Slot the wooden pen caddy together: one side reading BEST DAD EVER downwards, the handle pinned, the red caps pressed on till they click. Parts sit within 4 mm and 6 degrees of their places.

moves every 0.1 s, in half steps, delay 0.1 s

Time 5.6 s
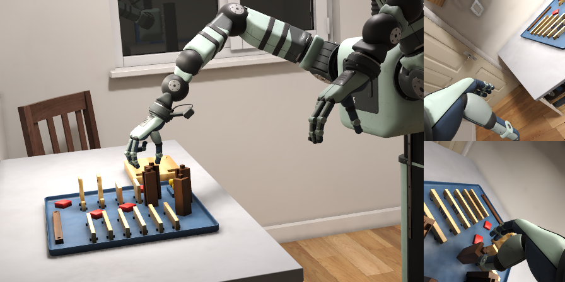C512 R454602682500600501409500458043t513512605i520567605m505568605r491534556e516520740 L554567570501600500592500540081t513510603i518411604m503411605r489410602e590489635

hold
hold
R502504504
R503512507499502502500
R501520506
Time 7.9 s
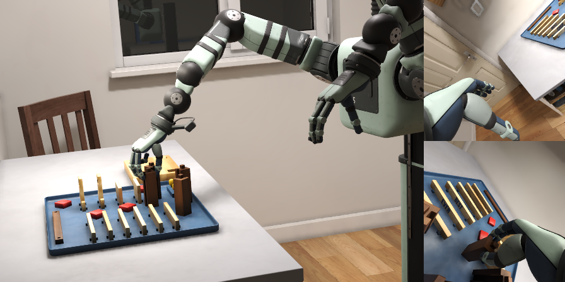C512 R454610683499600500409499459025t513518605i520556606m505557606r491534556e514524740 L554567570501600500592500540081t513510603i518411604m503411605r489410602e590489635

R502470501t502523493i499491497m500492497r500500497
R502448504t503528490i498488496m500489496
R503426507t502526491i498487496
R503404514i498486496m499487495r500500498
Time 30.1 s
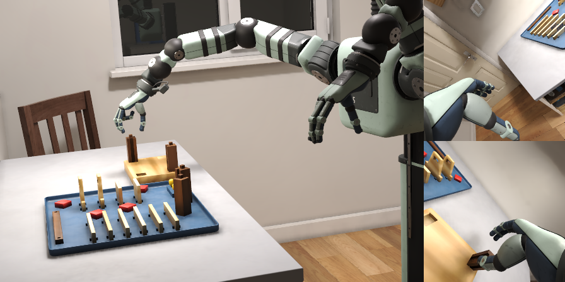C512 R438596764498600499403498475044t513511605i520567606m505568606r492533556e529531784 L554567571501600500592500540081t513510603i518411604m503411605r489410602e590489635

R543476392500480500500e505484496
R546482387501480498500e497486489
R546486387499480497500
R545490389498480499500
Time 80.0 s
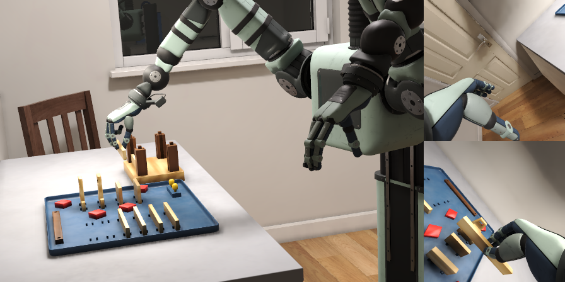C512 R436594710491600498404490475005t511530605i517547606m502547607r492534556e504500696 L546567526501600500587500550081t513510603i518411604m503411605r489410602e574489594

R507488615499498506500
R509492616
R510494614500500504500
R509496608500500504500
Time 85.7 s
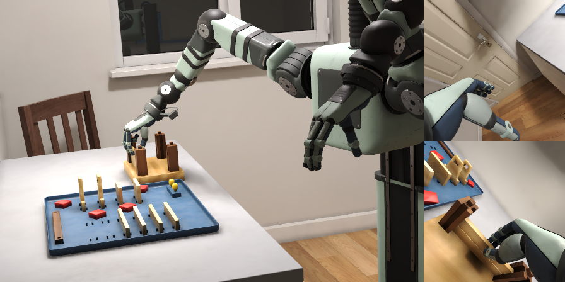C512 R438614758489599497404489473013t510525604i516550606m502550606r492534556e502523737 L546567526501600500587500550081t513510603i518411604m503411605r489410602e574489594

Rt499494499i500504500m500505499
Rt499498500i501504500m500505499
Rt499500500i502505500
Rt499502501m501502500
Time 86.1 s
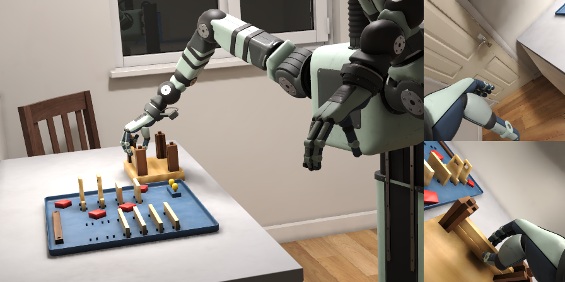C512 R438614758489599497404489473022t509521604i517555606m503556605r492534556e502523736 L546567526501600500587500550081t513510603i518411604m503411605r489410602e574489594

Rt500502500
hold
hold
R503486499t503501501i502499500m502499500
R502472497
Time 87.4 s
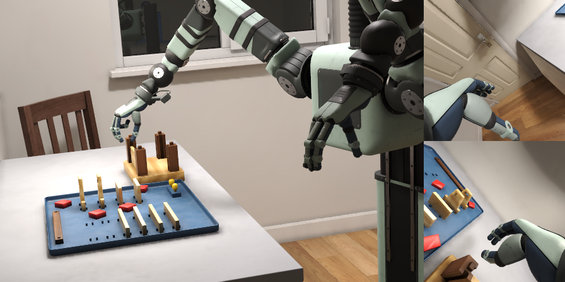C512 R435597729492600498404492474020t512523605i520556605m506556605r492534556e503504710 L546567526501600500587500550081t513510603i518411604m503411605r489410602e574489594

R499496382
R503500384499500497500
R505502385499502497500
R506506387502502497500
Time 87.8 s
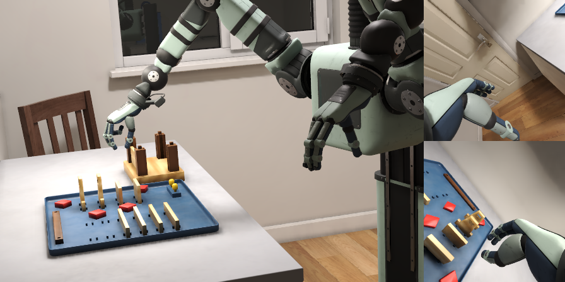C512 R435597704494600498404494474020t512523605i520556605m506556605r492534556e504500692 L546567526501600500587500550081t513510603i518411604m503411605r489410602e574489594

R508510383502500497500
R512512385499500497500
R513516386499500497500e515516415
R514522389500500496500
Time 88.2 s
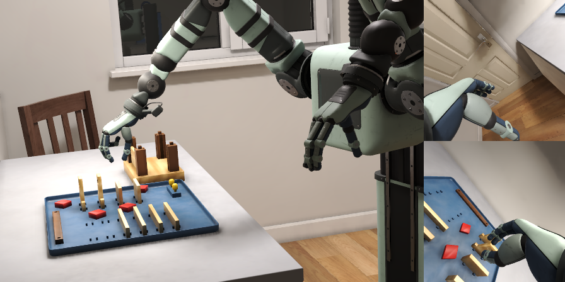C512 R436599678497600499403496475020t512523605i520556605m506556605r492534556e507502672 L546567526501600500587500550081t513510603i518411604m503411605r489410602e574489594

R516528393
R518532398501502498500
R518536410501502498500
R514540427499500497500e500530462
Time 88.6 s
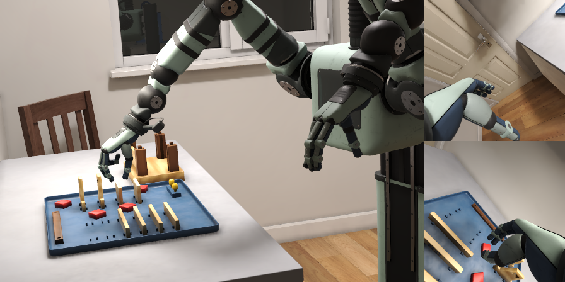C512 R439606654499600500403499476020t512523605i520556605m506556605r492534556e511507657 L546567526501600500587500550081t513510603i518411604m503411605r489410602e574489594

R511544451e485526486
R508542472e482526491
R503532488500500500500
R502522497
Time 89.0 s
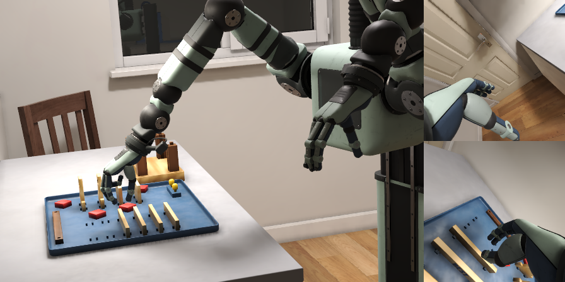C512 R441615644500600500403500476020t512523605i520556605m506556605r492534556e508512654 L546567526501600500587500550081t513510603i518411604m503411605r489410602e574489594

R502510501
hold
R501498503
hold
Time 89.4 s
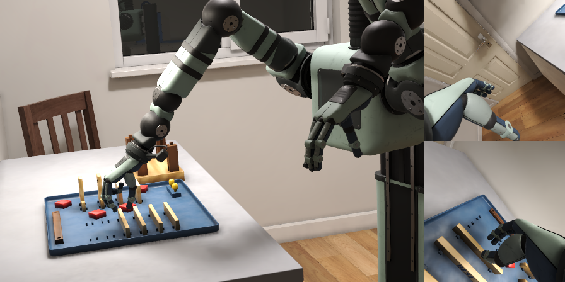C512 R441618644500600500403500476020t512523605i520556605m506556605r492534556e507514654 L546567526501600500587500550081t513510603i518411604m503411605r489410602e574489594

hold
hold
hold
R501500503
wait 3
R502508504
R502520504501500503500
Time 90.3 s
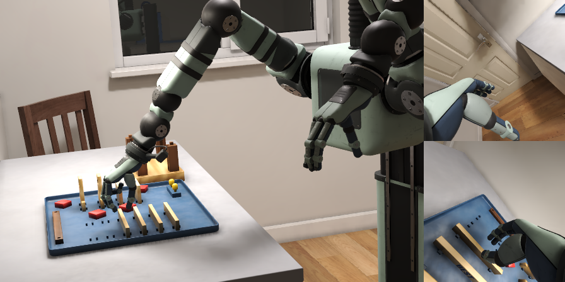C512 R441618644500600500403500476020t512523605i520556605m506556605r492534556e507514654 L546567526501600500587500550081t513510603i518411604m503411605r489410602e574489594

R502528504
R502530501
R501522503
R501512503
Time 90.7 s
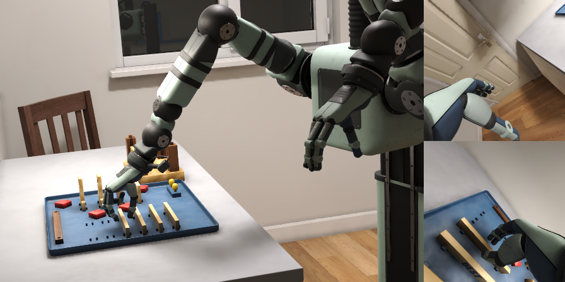C512 R441624645499600500403499476020t512523605i520556605m506556605r492534556e505518653 L546567526501600500587500550081t513510603i518411604m503411605r489410602e574489594

hold
hold
hold
Rt501510500i498496500m498495501
hold
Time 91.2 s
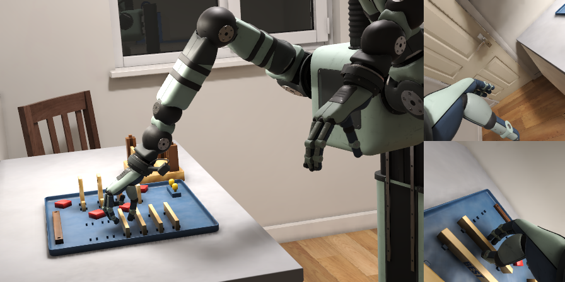C512 R441625645499600500403499476018t512524605i519555606m505555606r492534556e504519653 L546567526501600500587500550081t513510603i518411604m503411605r489410602e574489594

Ri499496500
Ri500496500m499494499
Rt500503499i500496500m500493498
Rt500504499i500496500
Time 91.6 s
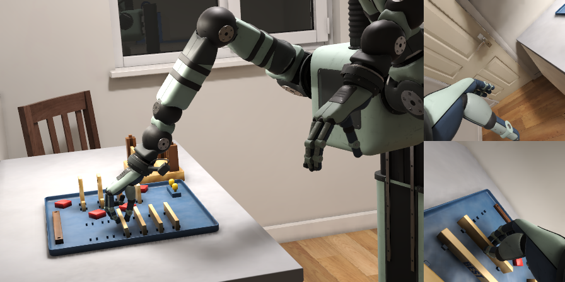C512 R441625645499600500403499476006t513531605i518550606m503549606r492534556e504519653 L546567526501600500587500550081t513510603i518411604m503411605r489410602e574489594

Rt500506498i499496500m500493498
Rt500508497i499496499m500493497
Rt499509497i499496499m500492497
Rt499511497i500494499m500491496
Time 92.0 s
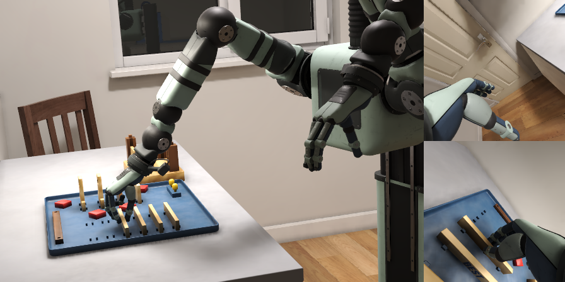C512 R441625645499600500403499476005t512530605i517548606m503547606r492534556e504519653 L546567526501600500587500550081t513510603i518411604m503411605r489410602e574489594

Rt500514495m501491495
hold
R502498501
R502488501t499504499m501498499
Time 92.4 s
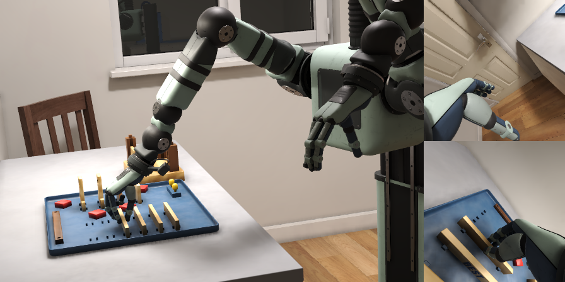C512 R441625645499600500403499476004t512530605i518547607m503547606r492534556e504519653 L546567526501600500587500550081t513510603i518411604m503411605r489410602e574489594

R501472503t499506499m501497499
R500454512t499509498m501495498
R499440525t500513497m501494498
R492434551t501516495m500492497
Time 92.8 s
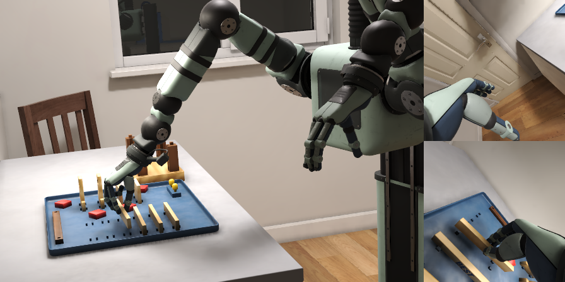C512 R440616647499600500403499476005t511530606i518547606m504548606r492534556e507512656 L546567526501600500587500550081t513510603i518411604m503411605r489410602e574489594

R485434578t501517494m500491496
R484442596499500502500
R485452606
R486460611499498502500
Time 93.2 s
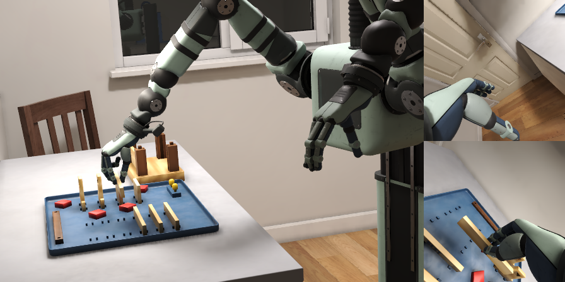C512 R437604667498600500403498476004t512531605i518548607m504548606r492534556e507503670 L546567526501600500587500550081t513510603i518411604m503411605r489410602e574489594

R489468610
R490472611
R492474612501500503500
R495476615e491498572
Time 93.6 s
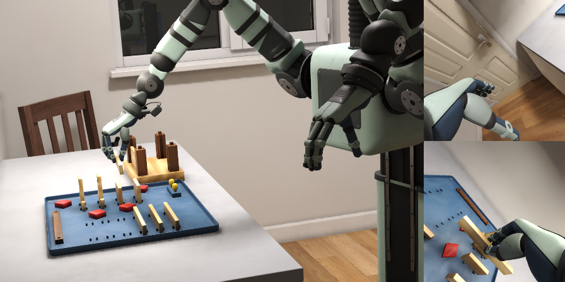C512 R435598692497600499403497475004t512531605i518548607m504548606r492534556e505499687 L546567526501600500587500550081t513510603i518411604m503411605r489410602e574489594

R498480614499498502500e494504571
R498482614
R501484613
R504486615501500503500
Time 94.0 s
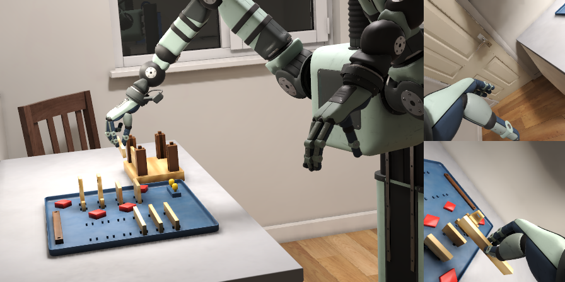C512 R435594717497600499404496474004t512531605i518548607m504548606r492534556e505500704 L546567526501600500587500550081t513510603i518411604m503411605r489410602e574489594

R508490613
R510494614499498502500
R511498608
R512502599
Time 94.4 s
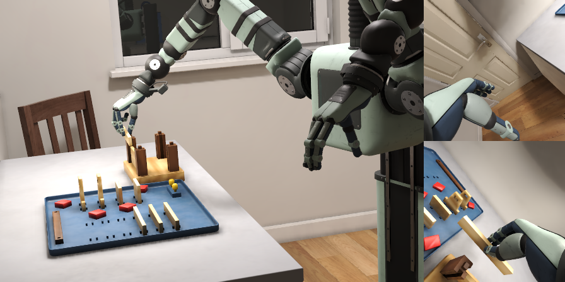C512 R436594742496600498404495473004t512531605i518548607m504548606r492534556e506506722 L546567526501600500587500550081t513510603i518411604m503411605r489410602e574489594

R511506582
R510512565501500503500
R508518547
R506520525
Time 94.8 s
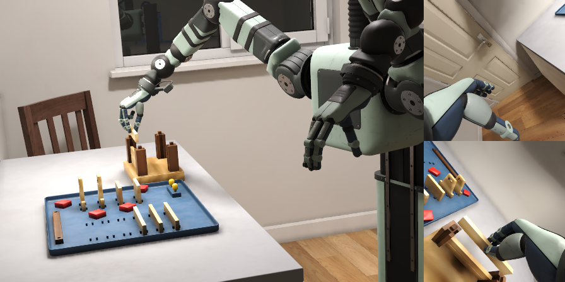C512 R438597757495600498404494473004t512531605i518548607m504548606r492534556e507512732 L546567526501600500587500550081t513510603i518411604m503411605r489410602e574489594

R504516509
R503508499500500500500
hold
hold
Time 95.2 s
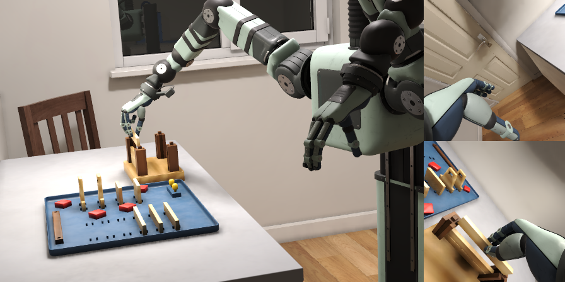C512 R438599758495600498404494473004t512531605i518548607m504548606r492534556e507514734 L546567526501600500587500550081t513510603i518411604m503411605r489410602e574489594

hold
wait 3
R502496497
hold
hold
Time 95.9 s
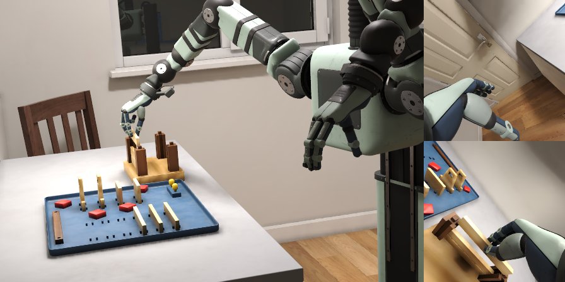C512 R438599758495600498404494473004t512531605i518548607m504548606r492534556e507514733 L546567526501600500587500550081t513510603i518411604m503411605r489410602e574489594

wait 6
R506500499499498502500
R506502499496496502500
R504504500
R502504501
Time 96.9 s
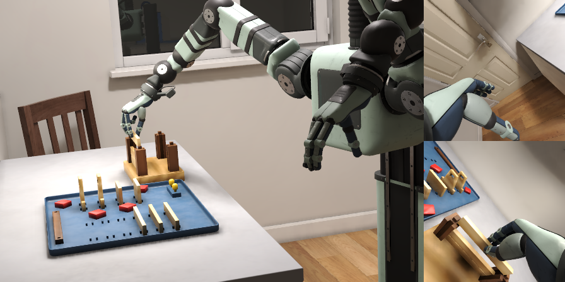C512 R439600758494600496404493471004t512531605i518548607m504548606r492534556e507515735 L546567526501600500587500550081t513510603i518411604m503411605r489410602e574489594

R501504498
R501504498
R503504499
R503502499
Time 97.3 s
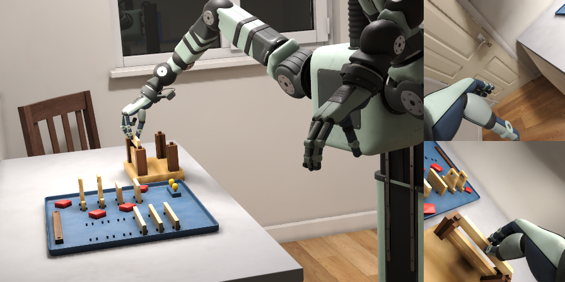C512 R438602758494600496404493471004t512531605i518548607m504548606r492534556e507516735 L546567526501600500587500550081t513510603i518411604m503411605r489410602e574489594

R503502499
hold
hold
R503498499
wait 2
R502506501
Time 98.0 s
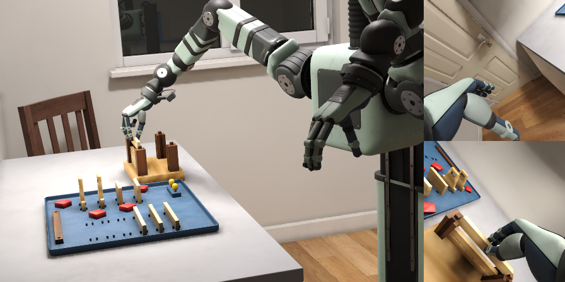C512 R438602758494600496404493471004t512531605i518548607m504548606r492534556e506516735 L546567526501600500587500550081t513510603i518411604m503411605r489410602e574489594

R502512501
R502518501
R503520499
R503516499
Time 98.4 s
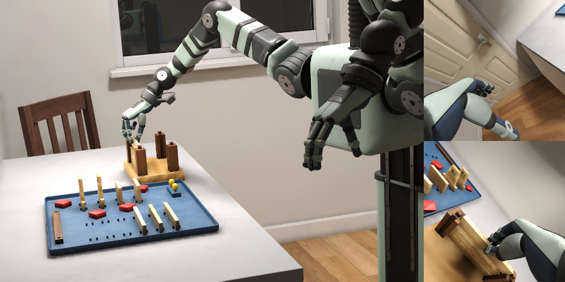C512 R438606758494600496404493471004t512531605i518548607m504548606r492534556e505519736 L546567526501600500587500550081t513510603i518411604m503411605r489410602e574489594

R503508499
R503502499
hold
hold
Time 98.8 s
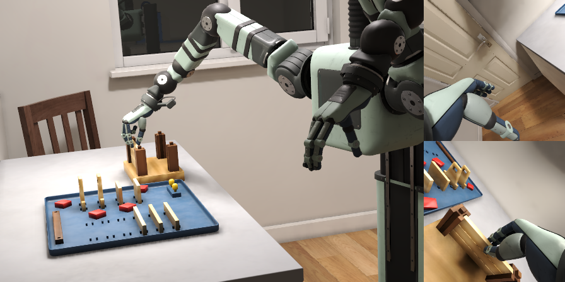C512 R438607758494600496404493471004t512531605i518548607m504548606r492534556e505519737 L546567526501600500587500550081t513510603i518411604m503411605r489410602e574489594

Rt497493500i500505501m500505500
Rt498494499
Rt500496498i499504500
Rt500493498i500504500m500505499
Rt499494499i500504500m500505499
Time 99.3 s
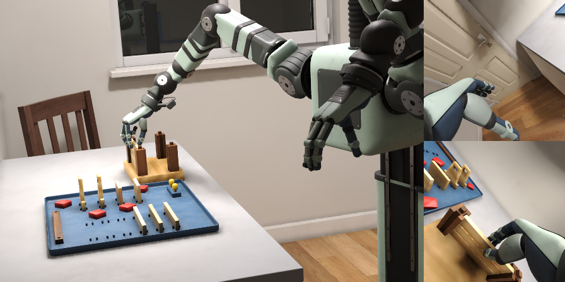C512 R438608758494600496404493471013t511527604i518552607m504552606r492534556e505520737 L546567526501600500587500550081t513510603i518411604m503411605r489410602e574489594

Rt498496500i500504500
Ri500504500
Ri500504500
Rt500501501i500504500
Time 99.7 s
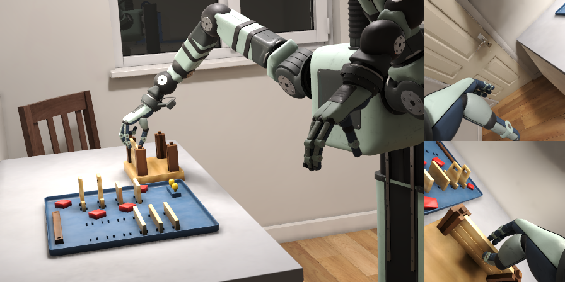C512 R438608758494600496404493471023t509522603i518557607m504557605r492534556e505520737 L546567526501600500587500550081t513510603i518411604m503411605r489410602e574489594

hold
hold
R503486499t504501500i502496498m501499500
R501474494i502495498
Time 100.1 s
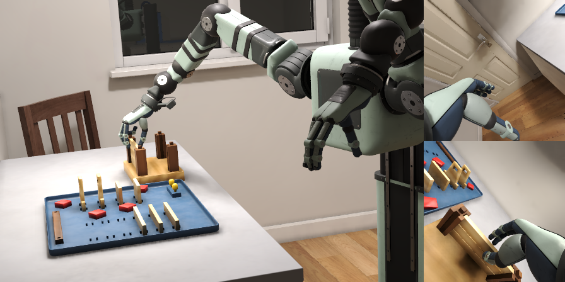C512 R438608758494600496404493471023t509523604i518560607m504557605r492534556e505519736 L546567526501600500587500550081t513510603i518411604m503411605r489410602e574489594

R493466477m501499500
R483464455t501500500
R478470425503502499500
R473480402
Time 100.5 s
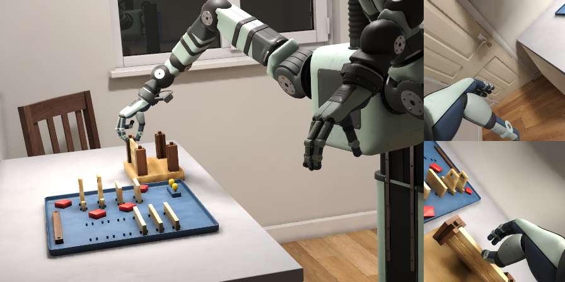C512 R435601751494600496404493472020t513523604i520556605m505556605r492534556e504512729 L546567526501600500587500550081t513510603i518411604m503411605r489410602e574489594

R478488390501502498500
R486494388
R495498386499500497500
R502500389
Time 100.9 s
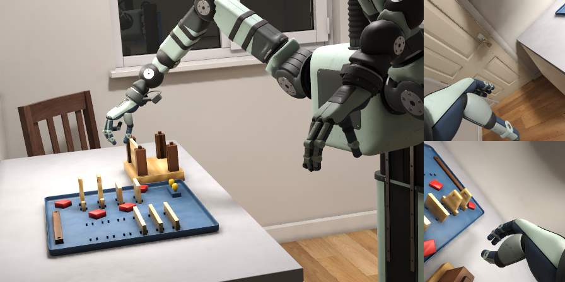C512 R430599727495600497404495473020t513523604i520556605m505556605r492534556e502506712 L546567526501600500587500550081t513510603i518411604m503411605r489410602e574489594

R508502388501502498500
R515504387
R522506387501502498500
R530508387
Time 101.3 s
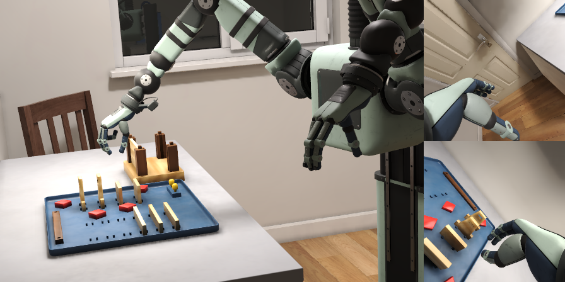C512 R432600702497600498404496474020t513523604i520556605m505556605r492534556e503502695 L546567526501600500587500550081t513510603i518411604m503411605r489410602e574489594

R536510391
R543510392499500497500
R547512397499502497500
R552516400501502498500
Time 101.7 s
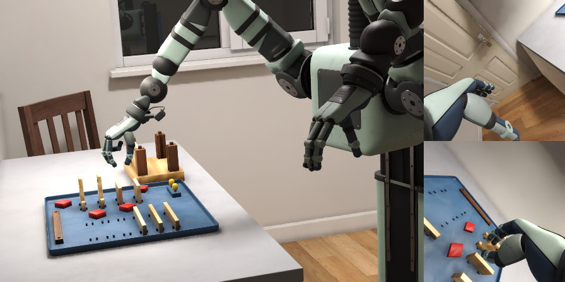C512 R440602678498600499403498474020t513523604i520556605m505556605r492534556e507500678 L546567526501600500587500550081t513510603i518411604m503411605r489410602e574489594

R559522405
R562526411501500498500
R558530428
R552534443499502497500e515516453
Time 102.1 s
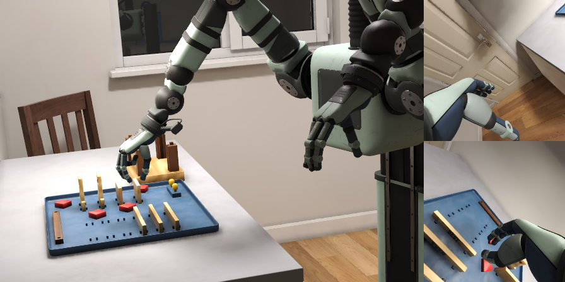C512 R452607657499600500403499475020t513523604i520556605m505556605r492534556e515501662 L546567526501600500587500550081t513510603i518411604m503411605r489410602e574489594

R538536460e499516476
R526538476e490520482
R513530489e488520485
R507520497
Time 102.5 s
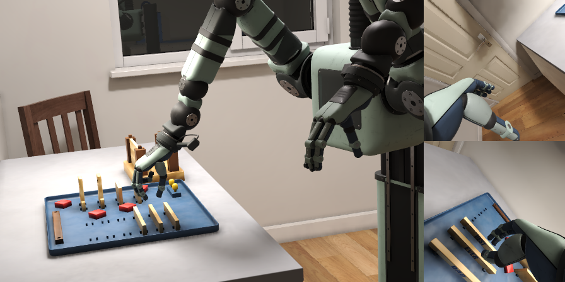C512 R459615649500600500403500476020t513523604i520556605m505556605r492534556e514505657 L546567526501600500587500550081t513510603i518411604m503411605r489410602e574489594

R502510501
hold
hold
R502498501
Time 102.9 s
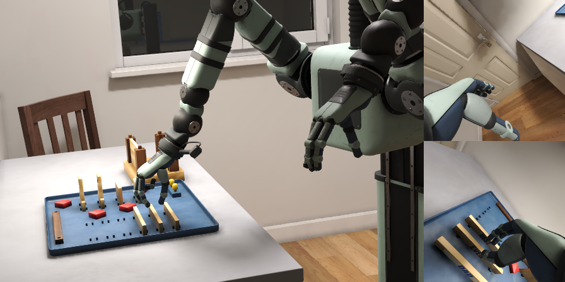C512 R460618649500600500403500476020t513523604i520556605m505556605r492534556e513506657 L546567526501600500587500550081t513510603i518411604m503411605r489410602e574489594

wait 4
R501500503
R500500504
hold
hold
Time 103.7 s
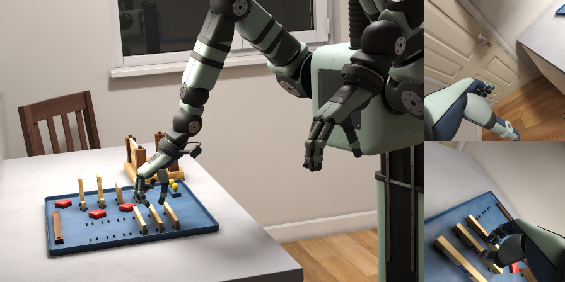C512 R459618649500600500403500476020t513523604i520556605m505556605r492534556e512506657 L546567526501600500587500550081t513510603i518411604m503411605r489410602e574489594

hold
R501508503502500501500
R500520504
R501528503502500501500
R501530503
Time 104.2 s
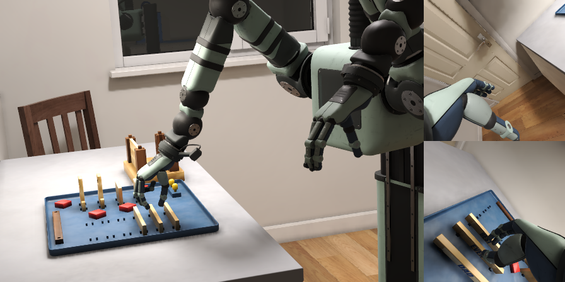C512 R459621649499600501403500476020t513523604i520556605m505556605r492534556e510509655 L546567526501600500587500550081t513510603i518411604m503411605r489410602e574489594

R502522501
R502514501
hold
hold
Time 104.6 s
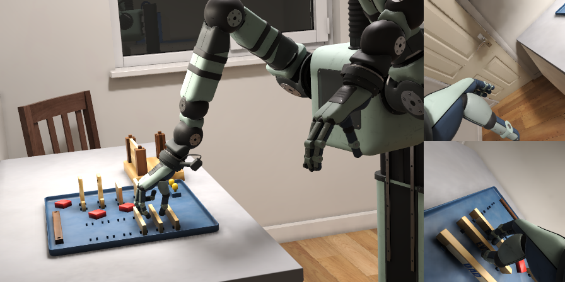C512 R459625649499600501403499476020t513523604i520556605m505556605r492534556e509512654 L546567526501600500587500550081t513510603i518411604m503411605r489410602e574489594

hold
Rt500505500i498496500m498495500
Rt500508500
Rt500508500i499496500
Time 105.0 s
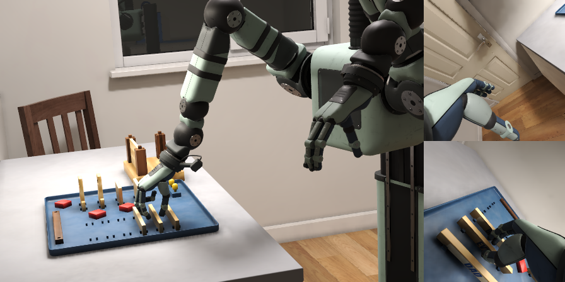C512 R459625649499600501403499476016t513525604i519554605m504554606r492534556e509512654 L546567526501600500587500550081t513510603i518411604m503411605r489410602e574489594

Rt501506500i500496500m500495500
Ri500496500m500495500
Rt500504500i500496500m500495500
Rt500507499i499496500m500495500
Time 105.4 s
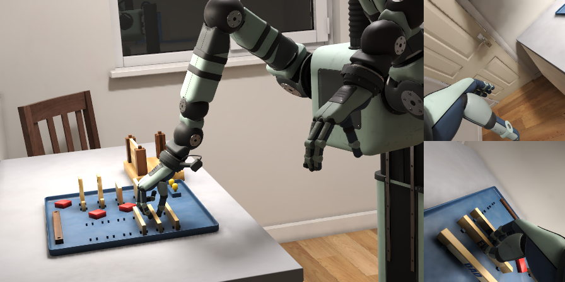C512 R459625649499600501403499476006t513530605i518550606m503549606r492534556e509512654 L546567526501600500587500550081t513510603i518411604m503411605r489410602e574489594

Rt500510498i499496500m500494499
Rt500512497m501493498
Rt500513496i500493498m501491496
Rt499511496
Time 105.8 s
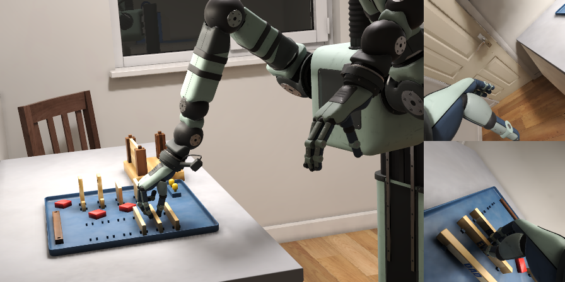C512 R459625649499600501403499476005t513531606i517549607m503548607r492534556e509512654 L546567526501600500587500550081t513510603i518411604m503411605r489410602e574489594

hold
hold
R501488503
R501474503
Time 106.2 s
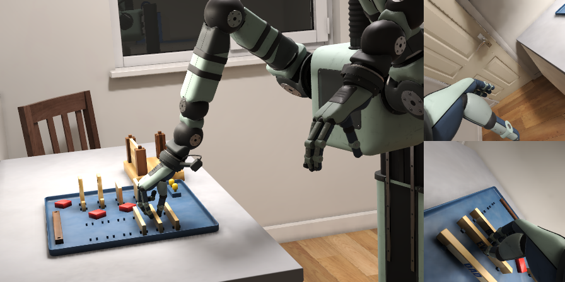C512 R459625649499600501403499476004t512530605i518547606m503547607r492534556e509511654 L546567526501600500587500550081t513510603i518411604m503411605r489410602e574489594

R492454509
R481438519
R463434541
R448436562499500502500
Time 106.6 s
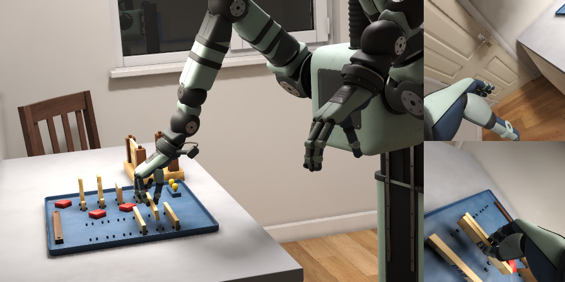C512 R456614652499600501403499476004t512530605i518547606m503547607r492534556e512503662 L546567526500600500587500550081t513510603i518411604m503411605r489410602e574489594

R440444578
R442454591499498502500
R449464598
R457468605501500503500
